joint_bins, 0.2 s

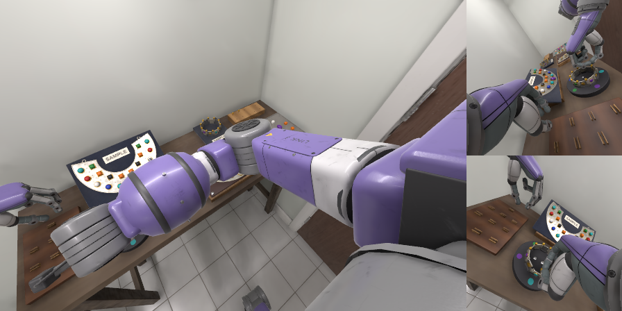R joints 84 8 -90 110 25 -100 95, 398 98 46, -6 2 -100, 100 0 -6, 0, tips 17 39 105, 20 50 105, 7 43 71, -10 41 63. L joints 83 58 -68 77 121 -56 -72, 537 245 74, 7 -19 -98, -31 93 -20, 16, tips 15 -31 124, 24 -61 125, 6 -62 125, -10 -40 66. Torso joints 432. Base. Head -34 52. Camera 147 -42 508, 52 -34 -78, -56 -83 0

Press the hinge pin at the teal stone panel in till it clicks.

127 128 127 127 127 130 128 1 128 128 128 128 128 128 128 128 128 128 128 128 128 128 128 128 128 128 128 42 128 128 128 128 128 128 128 128 128 128 128 128 128 128 128 128 128 128
